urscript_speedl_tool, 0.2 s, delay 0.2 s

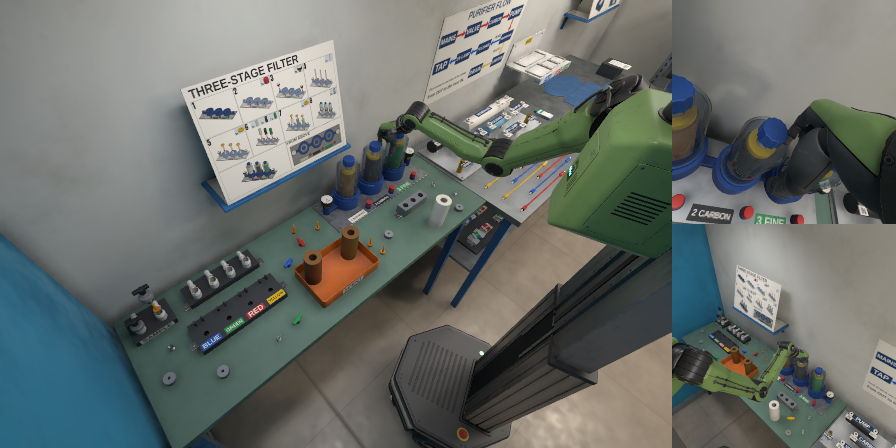R 213 794 1041, 0 100 0, -46 0 89, 33, tips 15 13 124, 15 79 125, 6 43 74, -10 40 66. Base. Camera 1010, 3 77 64, 100 -3 0

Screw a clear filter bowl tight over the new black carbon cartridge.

speedl(in_tool([0.062, -0.015, 0.001, -0.01, 0.00, -0.20]), a=5)
rq_move(174)
set_thumb([0.000, 0.000, 0.000])
set_index([0.000, 0.000, 0.000])
set_middle([0.000, 0.000, 0.000])
set_ring([0.000, 0.000, 0.000])
set_base([-0.001, 0.000, 0.00])
